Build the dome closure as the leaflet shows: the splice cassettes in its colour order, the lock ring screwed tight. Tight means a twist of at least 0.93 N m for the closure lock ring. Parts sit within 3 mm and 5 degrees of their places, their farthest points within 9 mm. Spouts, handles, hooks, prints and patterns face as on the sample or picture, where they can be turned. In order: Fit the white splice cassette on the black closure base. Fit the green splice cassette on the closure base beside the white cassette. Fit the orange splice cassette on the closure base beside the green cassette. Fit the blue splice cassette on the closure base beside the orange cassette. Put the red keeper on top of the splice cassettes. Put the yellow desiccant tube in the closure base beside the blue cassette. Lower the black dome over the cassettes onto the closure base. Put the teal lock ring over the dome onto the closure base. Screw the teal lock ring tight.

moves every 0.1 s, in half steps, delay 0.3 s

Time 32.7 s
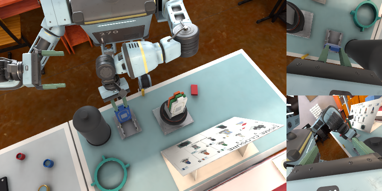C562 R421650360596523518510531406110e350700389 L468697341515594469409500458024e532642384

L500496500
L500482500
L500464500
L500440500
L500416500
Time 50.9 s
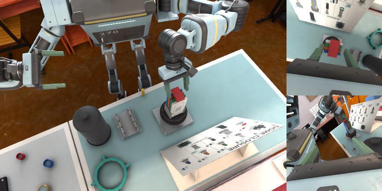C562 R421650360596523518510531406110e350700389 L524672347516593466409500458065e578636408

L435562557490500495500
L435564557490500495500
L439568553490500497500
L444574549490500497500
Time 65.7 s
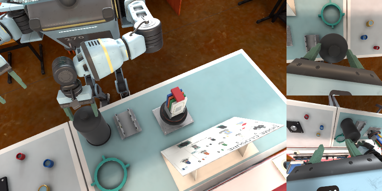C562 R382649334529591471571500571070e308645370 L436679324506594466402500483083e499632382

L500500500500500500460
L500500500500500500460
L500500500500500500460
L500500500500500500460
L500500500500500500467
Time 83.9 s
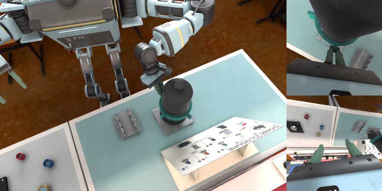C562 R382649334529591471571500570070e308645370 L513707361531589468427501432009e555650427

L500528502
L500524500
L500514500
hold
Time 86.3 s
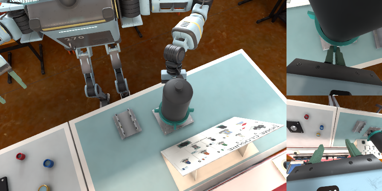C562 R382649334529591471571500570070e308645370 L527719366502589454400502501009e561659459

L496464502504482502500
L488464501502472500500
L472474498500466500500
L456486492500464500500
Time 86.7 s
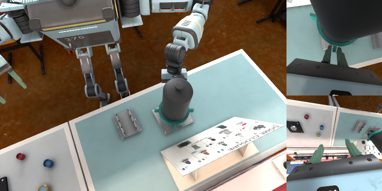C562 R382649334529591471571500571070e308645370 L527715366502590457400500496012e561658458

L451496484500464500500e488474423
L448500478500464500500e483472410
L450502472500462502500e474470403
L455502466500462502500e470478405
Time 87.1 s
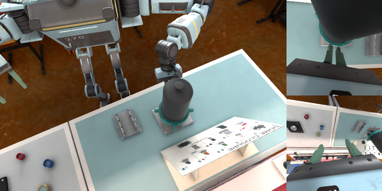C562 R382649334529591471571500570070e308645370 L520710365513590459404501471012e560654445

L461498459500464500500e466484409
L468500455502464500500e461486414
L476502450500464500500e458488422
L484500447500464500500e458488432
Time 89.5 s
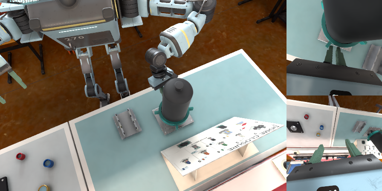C562 R382649334529591471571500571070e308645370 L520718367523590464416500446011e559654440

L452480446500460500500e451472395
L459490442500460500500e444480403
L469496435500462500500
L482500432500462500500
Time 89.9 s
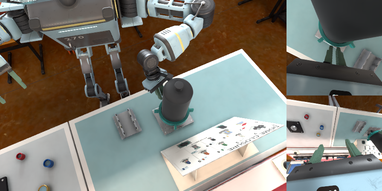C562 R382649334529591471571500570070e308645370 L511712358532590471433500426012e551648419

L495504435500462500500
L503514446500464502500
L504532472500478500500
L500542502500496500500
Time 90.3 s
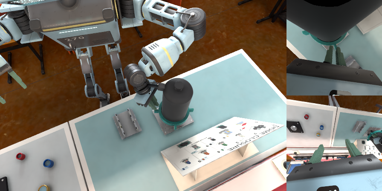C562 R382649334529591471571500570070e308645369 L505711344539590482458500409012e539647403

L499530532498518500500
L499510554498532500500
L506502567500538500500
L515502565500540500500
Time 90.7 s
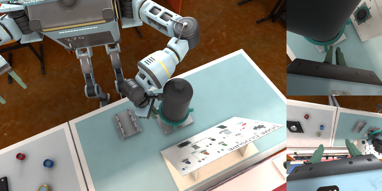C562 R382649334529591471571500570070e308645369 L505718341540590485466500406011e538650401

L523500558500538500500e550498572
L532500553502538500500e549502580
L538500547502538500500e547508588
L544500544500538500500e544514596
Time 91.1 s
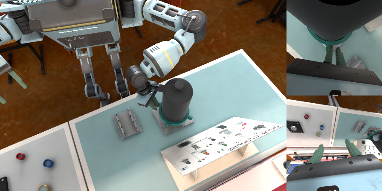C562 R382649334529591471571500571070e308645370 L508718355534590474440500420011e549650415

L549500538500538500500e538518602
L549500532502536498500e530520597
L533498519500522498500e515512559
L512498505500506500500
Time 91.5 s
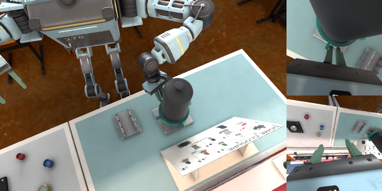C562 R382649334529591471571500571070e307645370 L516718363526590466421500438011e558653436

hold
hold
L483488491500482500500
L463476481500466500500
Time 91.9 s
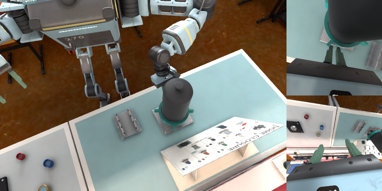C562 R382649334529591471571500571070e308645370 L521718367521590463413500450011e560655444

L453472468502462500500
L450474456502462500500
L452482448500460500500e450470397
L459492442500462500500e444474405
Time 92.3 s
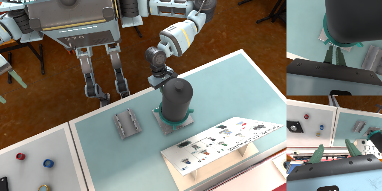C562 R382649334529591471571500571070e308645370 L516715364527590467423500436012e556651430

L469496435500462500500
L482498432500462500500
L496504433500462500500
L505514446500464500500
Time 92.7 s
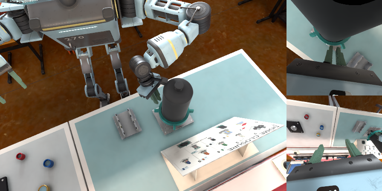C562 R382649334529591471571500570070e308645370 L506711352536590477445500417012e544646409

L504532472498478500500
L500542502498496500500
L499530534498516500500
L499510556500534500500
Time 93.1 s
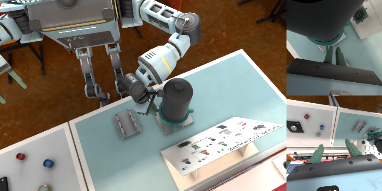C562 R382649334529591471571500570070e308645370 L505713339541591488470500405012e536648399

L507502565500540500500
L515502563500540500500
L525502558500538500500e548500572
L532500553502538500500e547502580
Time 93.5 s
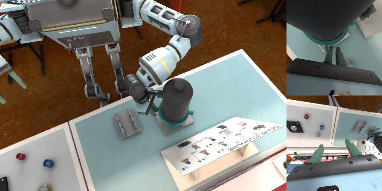C562 R382649334529591471571500571070e308645370 L505718347539590481456500410011e543649407

L538500547502538500500e545506588
L542500544500538500500
L547500538500536500500
L546496530500532500500
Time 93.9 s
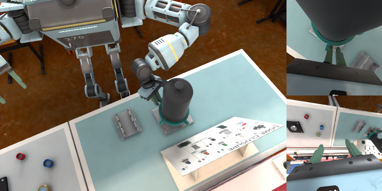C562 R382649334529591471571500571070e308645370 L511718359531590470431500428011e554650424

L515486509502504500500
L479476486502476498500
L453472464500462498500
L448474453500460500500
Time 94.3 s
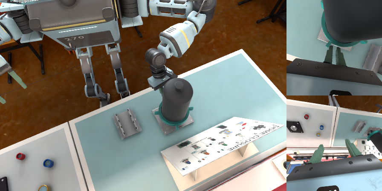C562 R382649334529591471571500571070e308645370 L520718367523590464416500446011e559653440

L452480448500460500500e447468395
L461488442500462500500
L469494435500462500500
L480500430500462500500
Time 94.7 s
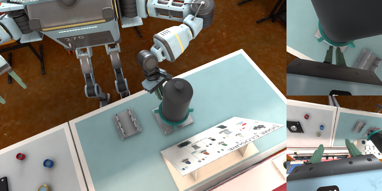C562 R382649334529591471571500570070e308645370 L510712358532590472433500425012e550647419

L495506435500462500500
L505514446500464502500
L504532472498478502500
L500544502498498500500
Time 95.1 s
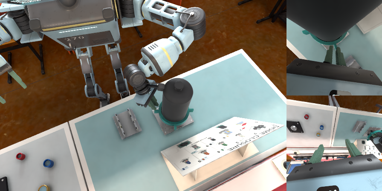C562 R382649334529591471571500570070e308645370 L504711344539590482458500409012e539646402

L499530534500518500500
L499508556500532500500e537494539
L507502565500538500500e545492556
L515500563500540500500e551496566
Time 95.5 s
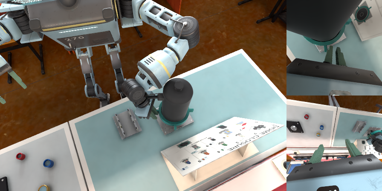C562 R382649334529591471571500571070e308645370 L505718342540591485466500406011e538649401

L525500560500538500500
L532500555500538500500
L538500547500538500500
L542500544502538500500
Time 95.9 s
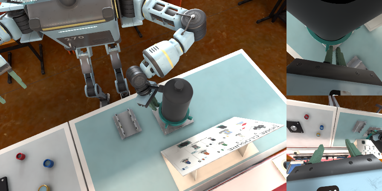C562 R382649334529591471571500571070e308645370 L508719355534590474440500420011e549649415

L547500538502538498500
L546498528500532498500
L515486509500504500500
L477476488500476500500
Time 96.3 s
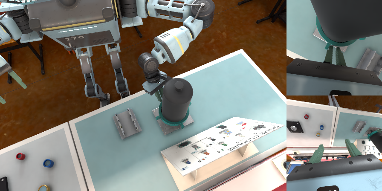C562 R382649334529591471571500571070e308645370 L516719364526590466421500438011e558652435

L455470466502462500500e468464405
L450472454502460500500e453458392
L452482446500462500500
L459490442500462500500
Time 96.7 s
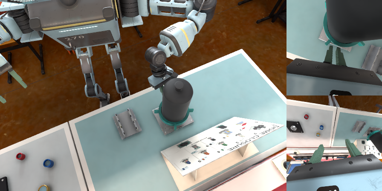C562 R382649334529591471571500571070e307644370 L516715364527590467423500437012e556649430

L469494435500462500500
L482500432500462500500
L495506435500462500500
L505514444498464500500
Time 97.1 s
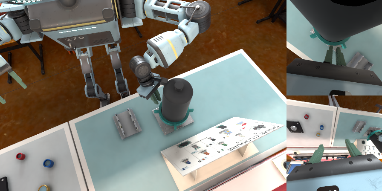C562 R382649334529591471571500571070e308645370 L506711352536590477445500416012e544644409

L504532472498478500500
L500542502500496500500
L497530532500516500500
L497510556500532500500
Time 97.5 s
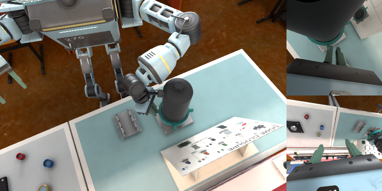C562 R382649334529591471571500570070e308645370 L505714339541590487470500405012e536647399

L506502567500540500500e549494558
L515500563500540500500e549494564
L525500558500538500500e550502572
L532500555500538500500e553506585
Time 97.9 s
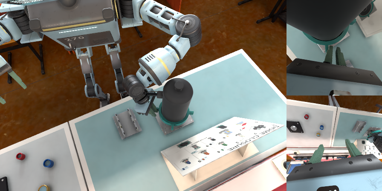C562 R382649334529591471571500571070e308645370 L505719347539590481456500410011e543648406

L538500547500538500500
L542500544502538500500
L549500538502538500500
L550498530500534500500
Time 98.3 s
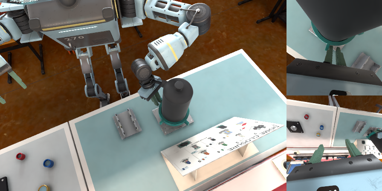C562 R382649334529591471571500571070e308645370 L511719359531590470431500427011e554649424

L531500519500520500500
L512500505
L502500498
hold
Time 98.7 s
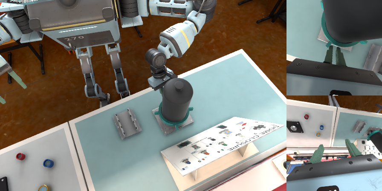C562 R382649334529591471571500571070e308645370 L521719367522590463414500448011e560654443

L500498498500498500500
L485486491500484500500
L466474479500468500500
L453472466502462500500e466458403
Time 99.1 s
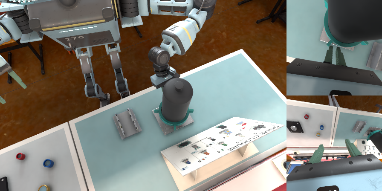C562 R382649334529591471571500571070e308645370 L521719367522590463414500449011e560654443

L450474456502462498500e453460392
L452480448500462498500e448472397
L459490442500462500500e446482407
L469498435500462502500e447492419
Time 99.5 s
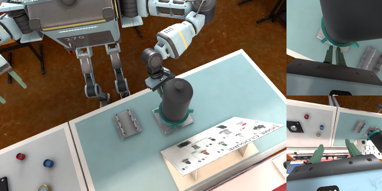C562 R382649334529591471571500570070e308645369 L512713360531590471431501428012e553646424

L482500432500462500500e444496427
L495506435500462500500
L505512446498464500500
L504530472498478500500
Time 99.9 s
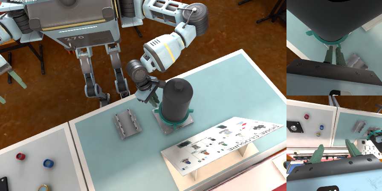C562 R382649334529591471571500570070e308645370 L505712348537591480451500413012e541644405

L500544502500496500500
L497532534500516500500
L499510556498532500500
L507500565500538500500
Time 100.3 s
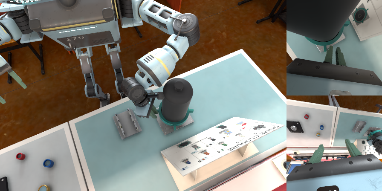C562 R382649334529591471571500570070e308645370 L505716339541590488471500404012e535647399

L515500563500540500500
L523500558500540500500e550500572
L532500553500538500500e551500583
L538500547502538500500
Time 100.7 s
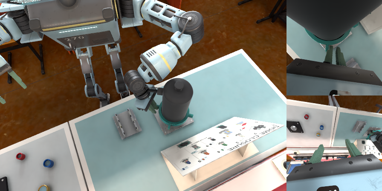C562 R382649334529591471571500571070e308645370 L506719350537590478449500414011e545648410

L542500544502538500500
L549500538500538500500
L548498530500532500500
L515486509502504500500
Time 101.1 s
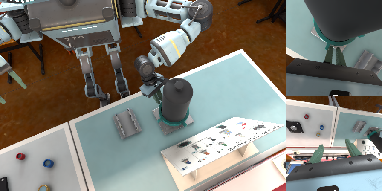C562 R382649334529591471571500571070e307645370 L513719361529590468426500433011e556649429

L477476486502474498500
L455470466502462498500
L450474454500460500500e455460396
L452482446500460500500
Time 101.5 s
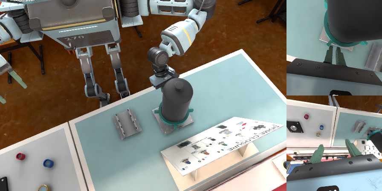C562 R383649334529591471571500571070e308645370 L519717366524590465418500442012e558650435

L459488442500460500500
L469496435500462500500
L482500430500462500500
L495506435500462500500
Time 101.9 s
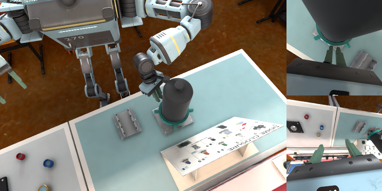C562 R382649334529591471571500570070e308645370 L508712355534590474439500421012e547643413

L503514446500466500500
L504530472498480500500
L500542500
L498532526500512500500e515506515
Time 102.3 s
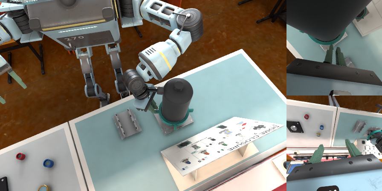C562 R382649334529591471571500570070e308645370 L505713341540590486465501406012e536645400

L496510544500524500500e528494530
L502502550500530500500e537494541
L506500549500530500500e536498543
L506498529500518500500
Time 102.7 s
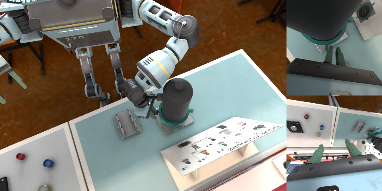C562 R382649334529591471571500571070e308645370 L504719342540590485465500406011e538646401

hold
L500500502
hold
L500500502
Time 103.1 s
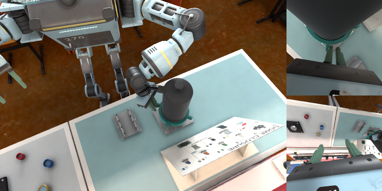C562 R382649334529591471571500571070e308645370 L505719350537590478449500414011e543646407

L503500508500504500500
L505500516500510500500
L508500521500512500500
L508500521500512500500
